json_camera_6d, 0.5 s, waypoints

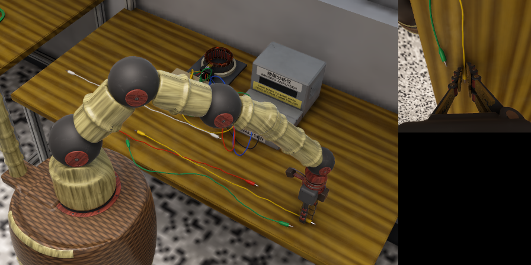R 343 271 1787, -2 68 73, 56 -60 57, 10. Base. Camera 1511, 1 -68 -73
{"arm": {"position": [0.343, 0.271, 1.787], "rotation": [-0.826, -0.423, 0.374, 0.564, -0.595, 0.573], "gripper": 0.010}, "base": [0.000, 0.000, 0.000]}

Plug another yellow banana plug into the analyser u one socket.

{"arm": {"position": [0.338, 0.167, 1.729], "rotation": [-0.685, -0.683, 0.253, 0.722, -0.593, 0.356], "gripper": 0.000}, "base": [0.000, 0.000, 0.000]}
